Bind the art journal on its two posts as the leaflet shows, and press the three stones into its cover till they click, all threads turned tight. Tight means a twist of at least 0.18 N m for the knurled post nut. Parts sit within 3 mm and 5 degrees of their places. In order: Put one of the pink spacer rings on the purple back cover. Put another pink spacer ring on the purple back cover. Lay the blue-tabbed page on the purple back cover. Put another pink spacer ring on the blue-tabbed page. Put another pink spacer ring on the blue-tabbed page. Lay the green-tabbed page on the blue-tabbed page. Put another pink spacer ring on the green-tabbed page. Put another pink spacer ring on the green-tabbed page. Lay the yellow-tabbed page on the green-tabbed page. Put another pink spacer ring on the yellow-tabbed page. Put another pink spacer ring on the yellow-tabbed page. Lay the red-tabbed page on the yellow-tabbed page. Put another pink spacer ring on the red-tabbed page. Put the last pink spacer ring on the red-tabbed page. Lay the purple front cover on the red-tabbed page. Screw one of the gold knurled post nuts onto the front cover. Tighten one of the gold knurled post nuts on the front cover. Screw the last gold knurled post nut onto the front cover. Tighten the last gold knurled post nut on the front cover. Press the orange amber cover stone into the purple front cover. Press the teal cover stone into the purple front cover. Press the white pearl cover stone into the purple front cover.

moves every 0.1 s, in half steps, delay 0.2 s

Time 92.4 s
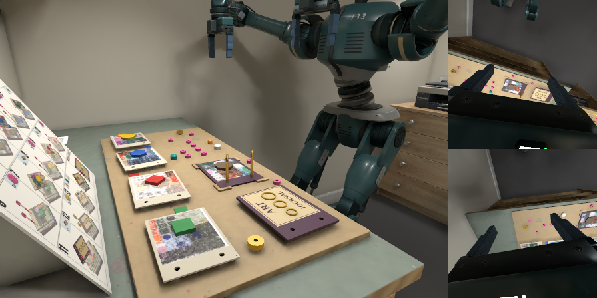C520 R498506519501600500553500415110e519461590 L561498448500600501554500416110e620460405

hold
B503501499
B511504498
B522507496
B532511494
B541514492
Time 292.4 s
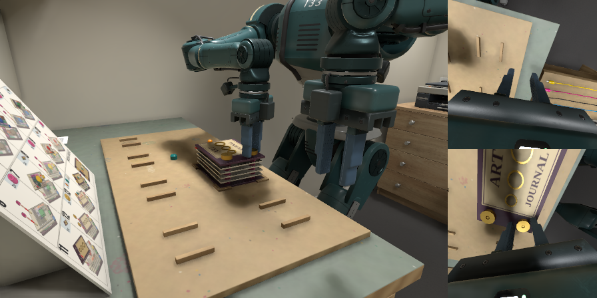C520 R517559400500600500557500582033e482503466 L540545337500600500544500410033e614484336

R500500500500416498500
R500500500500398498500
R500500500500398500500
R500500500500396500500
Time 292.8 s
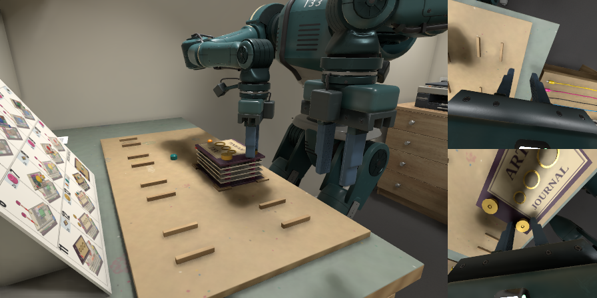C520 R517559400500600500518500598033e482501466 L540545337500600500544500410033e614484336

R500498500500394500500
R500500500500396500500
R500500500500398500500
R500500500500396500500
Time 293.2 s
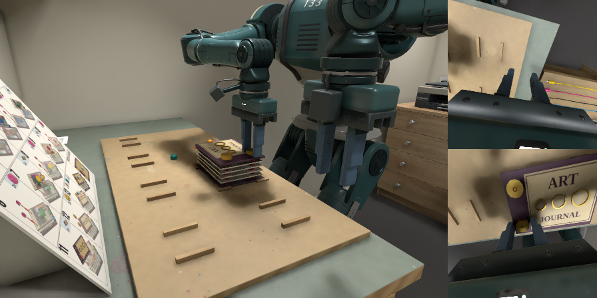C520 R517559400500600500443500582033e481498466 L540545337500600500544500410033e614484336

R500500500500396500500
R500500500500396500500
R500500500500394500500
R500500500500396500500
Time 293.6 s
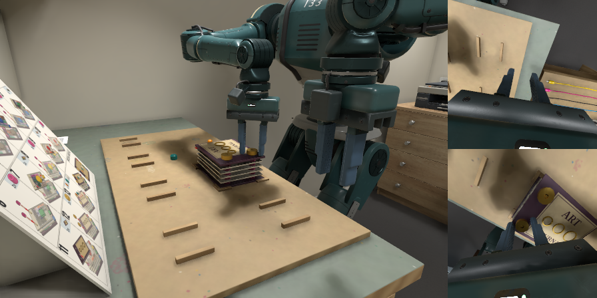C520 R517559400500600500402500519033e481496465 L540545337500600500544500410033e614484336

R500500500502396500500
R500500500502398500500
R500500500500396500500
R500500500500394500500
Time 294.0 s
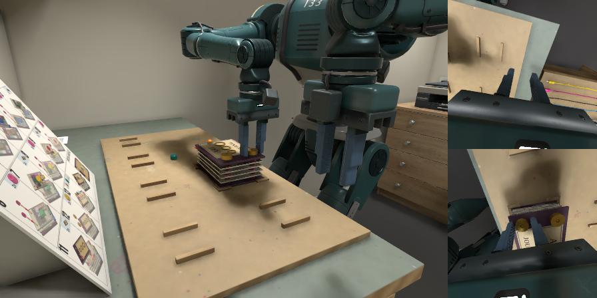C520 R517559400500600501417500444033e481494465 L540545337500600500544500410033e614484336

R500500500500398500500
R500500498500396500500
R500500500502396500500
R500500500502396500500
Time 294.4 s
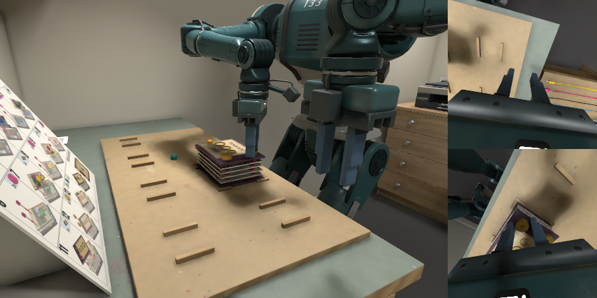C520 R517559400500600500481500402033e481492465 L540545337500600500544500410033e614484336

R500500500500396498500
R500500500500396498500
R500500500500402500500
R500500500500440500500
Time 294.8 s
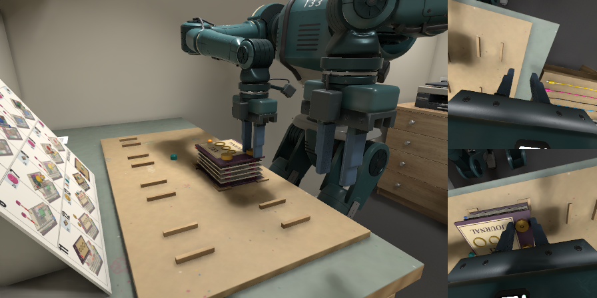C520 R517559400500600500556500417033e481491464 L540545337500600500544500410033e614484336

R500500500500478500500
hold
R500500500500502500481
hold
